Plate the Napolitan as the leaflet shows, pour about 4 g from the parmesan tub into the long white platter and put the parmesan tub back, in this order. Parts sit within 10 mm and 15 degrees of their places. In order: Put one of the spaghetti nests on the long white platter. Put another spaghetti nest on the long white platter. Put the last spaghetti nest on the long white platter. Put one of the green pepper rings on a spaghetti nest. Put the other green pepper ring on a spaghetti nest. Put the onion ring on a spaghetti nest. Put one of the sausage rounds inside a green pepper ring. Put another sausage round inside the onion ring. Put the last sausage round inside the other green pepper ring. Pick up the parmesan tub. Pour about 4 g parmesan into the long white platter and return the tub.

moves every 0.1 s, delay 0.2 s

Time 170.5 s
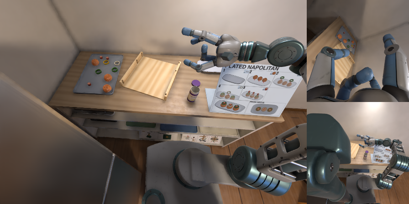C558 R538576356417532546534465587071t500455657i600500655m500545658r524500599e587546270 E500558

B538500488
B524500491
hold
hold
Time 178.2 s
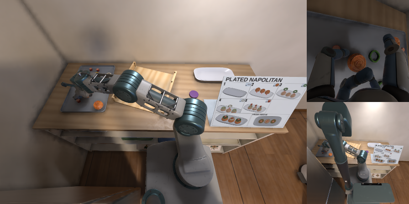C558 R390667374461585535567500574071t500455657i600500655m500545658r524500599e478591324 E500558

Rm500489500
Rm500493500
Rt500508499m500489499
Rt500510498m500486498
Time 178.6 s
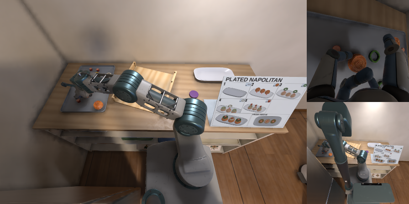C558 R390666374461585535567500574050t500467658i600500655m500536659r524500599e478591324 E500558

Rt500513497m500484496
Rt500514496m500482494
Rt500515494
Rt500514493m500482494
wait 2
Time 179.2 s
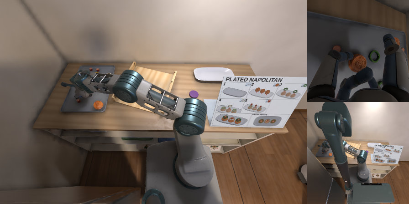C558 R390666374461585535567500574047t500470658i600500655m500535660r524500599e478591324 E500558

R511490502500504500500
R522480504500507500500
R535476507500509500500
R545481509500510500500
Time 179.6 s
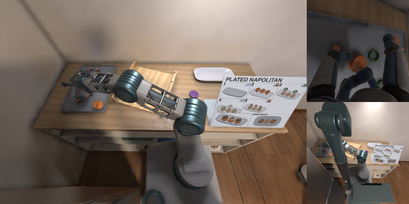C558 R393664375463585537570500571046t500471656i600500655m500536660r524500599e482587323 E500558

R550484510500510500500
R551485509500509499500e535483497
R551487510499509499500e535485498
R551488510499510500500
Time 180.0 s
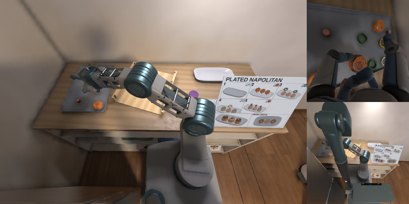C558 R413656379468585542580500561046t500471656i600500655m500536660r524500599e497578322 E500558

R552489511500510500500
R551490511500510499500
R551491511499511499500
R552492512499512499500
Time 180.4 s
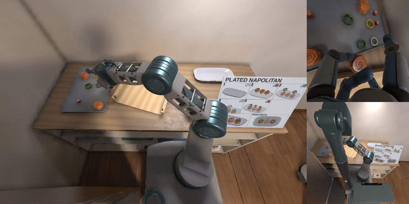C558 R435651383474585546587500549046t500471656i600500655m500536660r524500599e512571320 E500558

R552493513500513499500
R551494512500514500500
R551495513500514500500
R551496513500515499500
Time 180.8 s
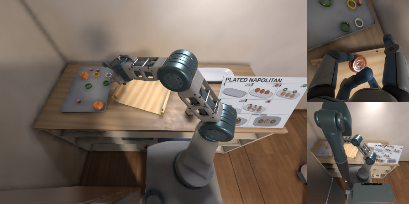C558 R458648389483585550595500532046t500471656i600500655m500536660r524500599e524565318 E500558

R551498514499516499500
R551499514499516500500
R552500514500516500500e519500499
R552500513500516499500
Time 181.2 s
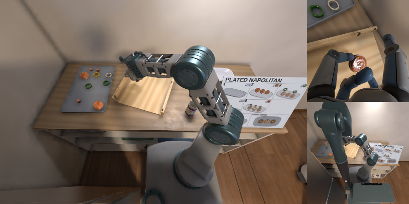C558 R481647394495585552600500509046t500471656i600500655m500536660r524500599e533562318 E500558

R551501512500515499500
R551502513500515500500
R552503512500514500500
R552503512500513499500
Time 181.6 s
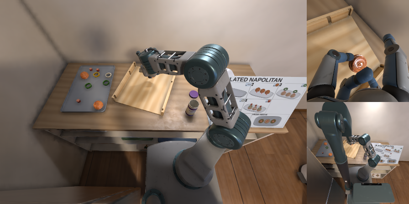C558 R503647400507585552599500486046t500471656i600500655m500537660r524500599e541561318 E500558

R551503511500513499500
R552503511500512500500
R552503511500511500500
R553504510500510500500
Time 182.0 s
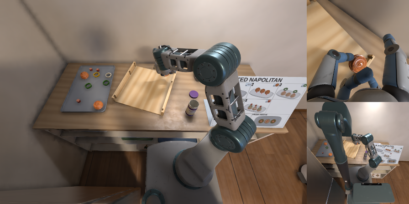C558 R526648405517585549594500467046t500471656i600500655m500537660r524500599e548561320 E500558

R552505509500509500500
R552504508500509500500e520505503
R553504508500508500500
R553504508500507500500
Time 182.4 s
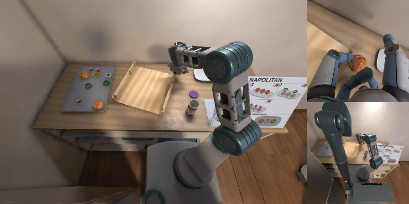C558 R549650409524585546588500453046t500471656i600500655m500537660r524500599e557561321 E500558

R552504507500506500500
R552504507501506500500
R553504507501506499500
R553505507500506500500
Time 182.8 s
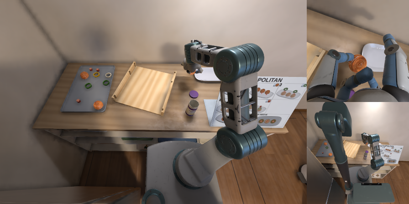C558 R572652413529586543583500444046t500471656i600500655m500537660r524500599e566563323 E500558

R553504506500505500500
R553504506500505500500
R553505506500505500500e523511506
R552505506501505500500e523512506
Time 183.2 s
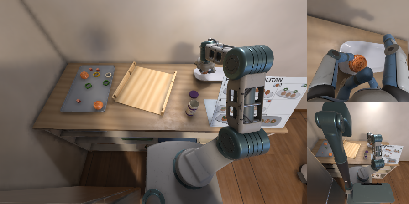C558 R596654415533585540578500437046t500471656i600500655m500537660r524500599e575566327 E500558

R552505505501505500500e523512506
R549505505501505500500
R538506504500504500500
R527505502500504499500
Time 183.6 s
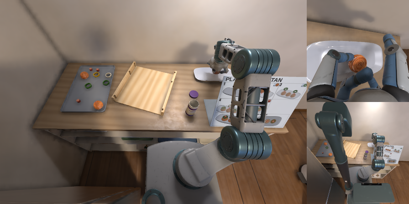C558 R619656418535586538573500431046t500471656i600500655m500537660r524500599e585571330 E500558

R516503502501503499500
R509501501501502500500
hold
R501500500
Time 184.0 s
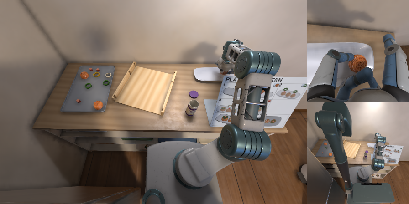C558 R630658419538585536569500428046t500471656i600500655m500537660r524500599e588574332 E500558

R500500500
hold
hold
R499510500
R500519501499501499500
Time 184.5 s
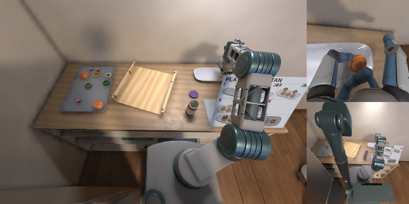C558 R630659419537585536569501427046t500471656i600500655m500537660r524500599e588574332 E500558

R500520501
R499514500
R500506499
R500502500
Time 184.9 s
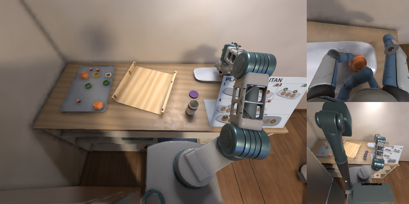C558 R630666419539585535568499427046t500471656i600500655m500537660r524500599e588577335 E500558

hold
hold
Rt500482500m500511500
Rt500484499m500512500
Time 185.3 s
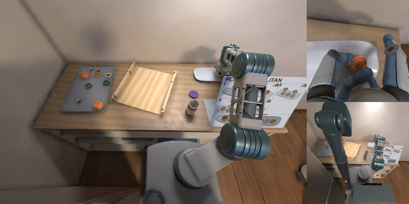C558 R630666419539585535568499427046t500471656i600500655m500537660r524500599e588578335 E500558

Rt500485498m500512500
Rt500489500m500507499
Rt500497502m500500499
Rt500500502m500498498
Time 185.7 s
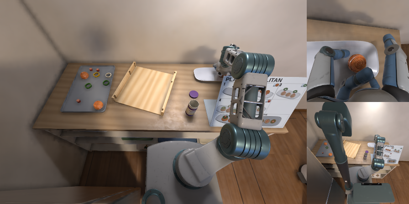C558 R630667419539585535568499427075t500454655i600500655m500548660r524500599e588578335 E500558

hold
Rt500502501
hold
hold
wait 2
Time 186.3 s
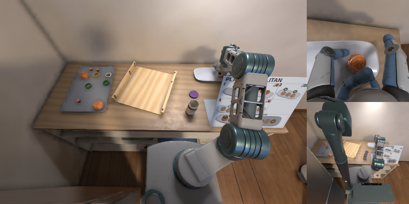C558 R630667419539585535568499427072t500455658i600500655m500546658r524500599e588578335 E500558

R490490497500497500500
R478480493500494500500
R464480488500492500500
R454487485500491501500e485481477
R449491484499491501500e483484478
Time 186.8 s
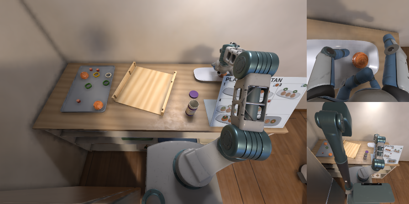C558 R621660416536585538573499432072t500455658i600500655m500546658r524500599e585571330 E500558

R449491483499492500500
R448493484499492500500
R448494483499492500500
R448494483499493501500
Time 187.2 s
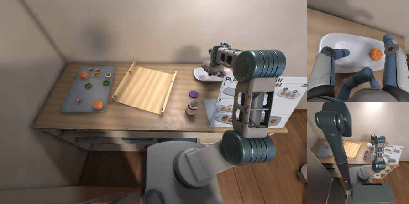C558 R599657409531585542582499442072t500455658i600500655m500546658r524500599e577564321 E500558

R448494484499493501500
R447495484499492500500
R447495484499492500500
R448495484499492500500
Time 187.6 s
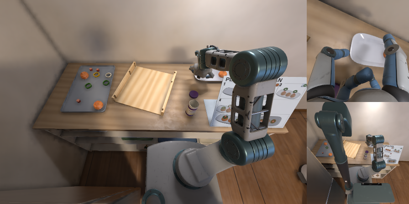C558 R576654402525585545588499452072t500455658i600500655m500546658r524500599e569559314 E500558

R448496484499492500500e484498487
R449496483500492500500e484498489
R449496483500492501500e484496493
R447497484499492500500e483498493
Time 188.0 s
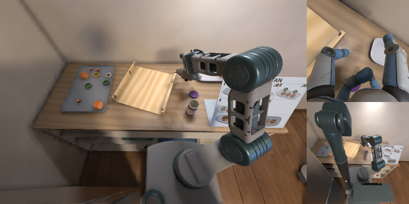C558 R553652395520586548593499463072t500455658i600500655m500546658r524500599e562557309 E500558

R448498484499492500500e482500496
R448498483499492500500
R448499484499492500500
R448499484500492500500
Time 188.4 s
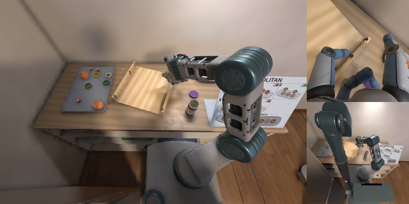C558 R530651388514586549597499475072t500455658i600500655m500546658r524500599e554556307 E500558

R449499484500492500500
R448499484499492501500
R447500484499491501500
R448500484500491500500
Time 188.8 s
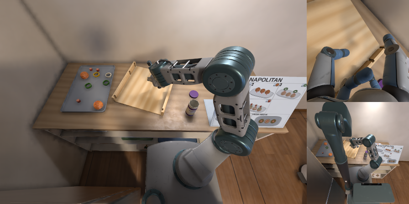C558 R507650381507586550599499487072t500455658i600500655m500546658r524500599e545556307 E500558

R448500484500492500500
R448500483500492500500
R448501483500492500500e473510499
R448501484500492500500e472512499
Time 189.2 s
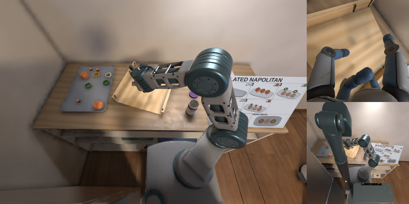C558 R484650374501586550600499499072t500455658i600500655m500546658r524500599e534558308 E500558

R448501484500492501500
R448501484500492501500
R449501484500492500500
R448501484500492500500
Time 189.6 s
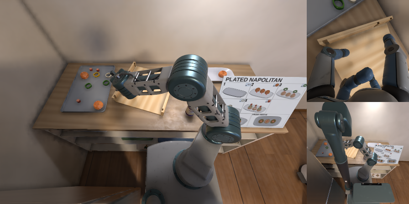C558 R461651367495587550599500511072t500455658i600500655m500546658r524500599e521564308 E500558

R448502484500492501500
R448502484500492501500
R449502484500491500500
R449504484500491500500
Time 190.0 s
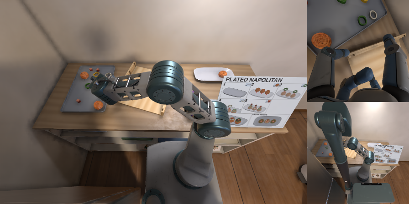C558 R438652359489587548597500523072t500455658i600500655m500546658r524500599e506569308 E500558

R452505485500491501500
R462505487500492501500
R473505491500493501500
R484504495500495501500
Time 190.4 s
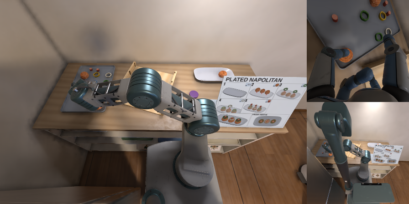C558 R418654353484587546594499535072t500455658i600500655m500546658r524500599e493574307 E500558

R492503498
hold
R499500500
hold
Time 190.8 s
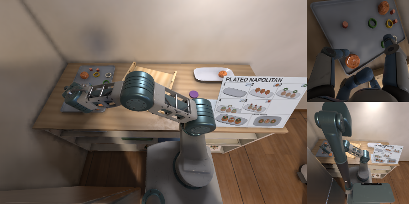C558 R413655351481587545592500539072t500455658i600500655m500546658r524500599e490576307 E500558

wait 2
R502514499501499500500
R502527498
R501527498e498514499
R501520499e499511500
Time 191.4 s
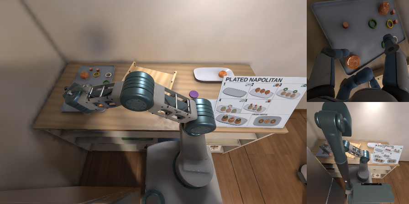C558 R414659351481587546592499540072t500455658i600500655m500546658r524500599e489578307 E500558

R501510500e501506500
R500503500
hold
hold
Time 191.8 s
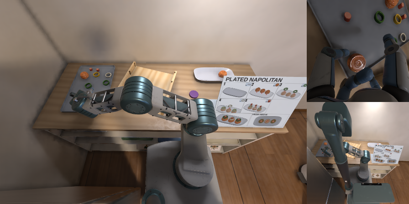C558 R414667351480587546592500540072t500455658i600500655m500546658r524500599e488582306 E500558

Rt500512500m500489500
Rt500515500m500488500
Rm500488500
Rm500492500
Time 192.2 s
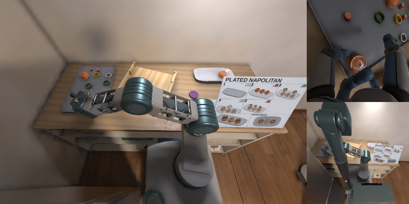C558 R414667351480587546592500540062t500460658i600500655m500541658r524500599e489582307 E500558

Rt500506499m500490499
Rt500508498m500485497
Rt500510497m500483495
Rt500511496m500482494
Rt500513495m500482494
Rt500514494
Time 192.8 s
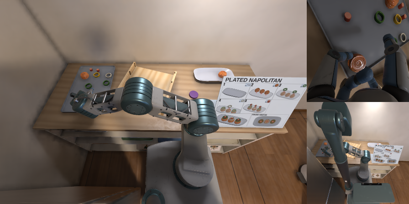C558 R414667351481587546592500540047t500468658i600500655m500534659r524500599e489582306 E500558

hold
hold
R502484501
R507468502500502500500
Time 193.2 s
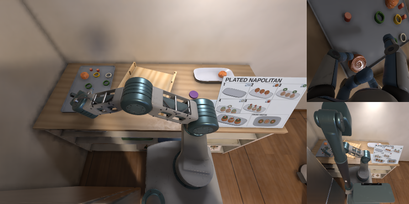C558 R414667351480587546592500540045t500470657i600500655m500534659r524500599e488582306 E500558

R522464507500506501500
R537470512500510500500
R546476515500511500500
R549482516500510500500
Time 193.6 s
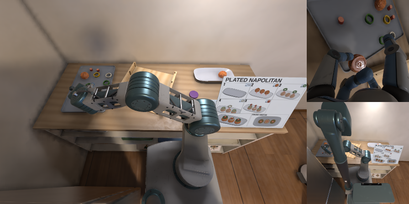C558 R423653354484586548595500532045t500470657i600500655m500535660r524500599e496574306 E500558

R552487516500509499500
R553490516499509499500
R553493515499509499500
R553494515500509500500
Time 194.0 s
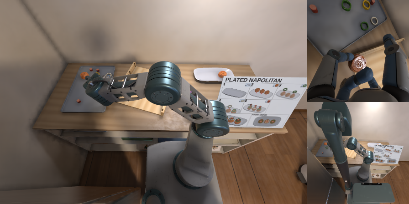C558 R445647361490586549598500519045t500470657i600500655m500535660r524500599e512566307 E500558

R553495514500509500500
R554497513500509499500
R554499513500509499500e532493496
R554501513499508499500
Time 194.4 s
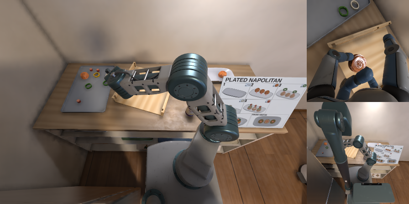C558 R468645367497586550600501506045t500470657i600500655m500535660r524500599e527560306 E500558

R554502512499508499500
R554503512500508500500
R554504512500508500500
R554504513500507500500
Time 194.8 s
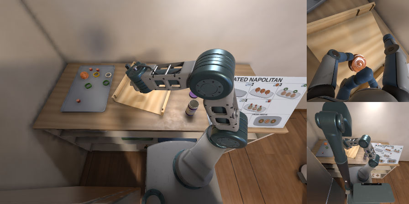C558 R492645372503586550600500493045t500470657i600500655m500535660r524500599e541556304 E500558

R553505514500507499500
R553505515499508499500
R553505516500508500500
R553505516500508500500
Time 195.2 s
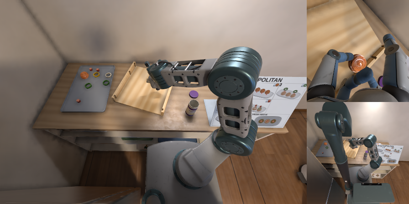C558 R516647378509587549598500482045t500470657i600500655m500535660r524500599e551554303 E500558

R553505517500508500500
R551505519500507500500
R552505519500507500500
R551505519500508500500e515506507
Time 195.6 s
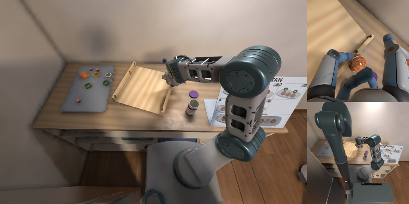C558 R539650386514587548596500471045t500470657i600500655m500535660r524500599e559553305 E500558

R551504521500508500500e515508509
R551504521500507500500
R551504522501507500500
R550504523501508500500
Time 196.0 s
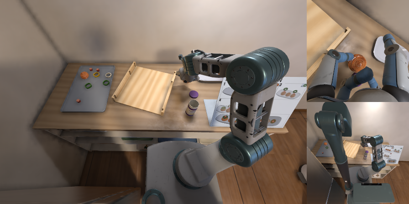C558 R562652395520587545592500461045t500470657i600500655m500535660r524500599e566556309 E500558

R550504523500508500500
R549504524500508500500
R550504524501508499500
R549504524501508499500
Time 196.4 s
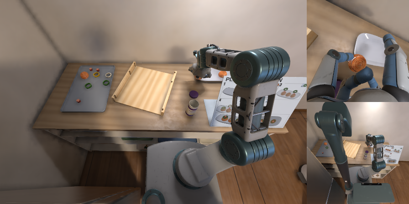C558 R584654405525587542586500450045t500470657i600500655m500535660r524500599e573560317 E500558

R548504523501509500500
R545504523501509500500e515518520
R537505519501508500500
R527505514501506500500
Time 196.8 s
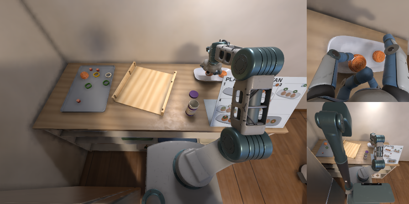C558 R605656415530587539579500439045t500470657i600500655m500535660r524500599e579567326 E500558

R515502508501504499500
R507501504
R502500502500501500500
hold
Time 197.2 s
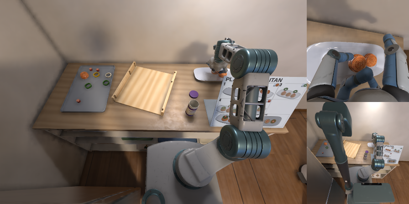C558 R613657419533587538575500434045t500470657i600500655m500535660r524500599e582571331 E500558

hold
hold
hold
hold
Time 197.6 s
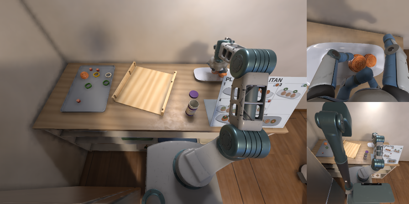C558 R613657419533587537575500433045t500470657i600500655m500535660r524500599e582571331 E500558

R501511498
R501521496501500499500
R501521497
R500514499500500500500
R500507500
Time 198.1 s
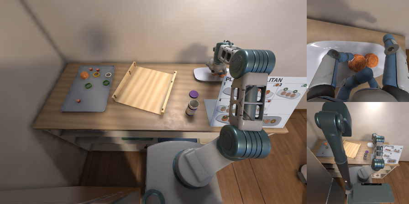C558 R614663418534586538575500433045t500470657i600500655m500535660r524500599e582573332 E500558

hold
hold
hold
Rt500486500m500510500
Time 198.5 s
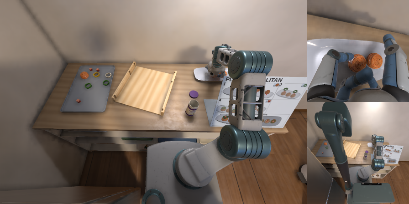C558 R614666418534586538575500433045t500470657i600500655m500535660r524500599e582574333 E500558

Rt500483499m500512500
hold
Rt500487500m500509499
R500500500t500497501m500502499
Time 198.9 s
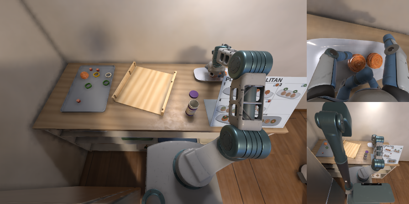C558 R614666418533586537575500433066t500458656i600500655m500542660r524500599e582574333 E500558

Rt500501501m500499498
Rt500504501
hold
hold
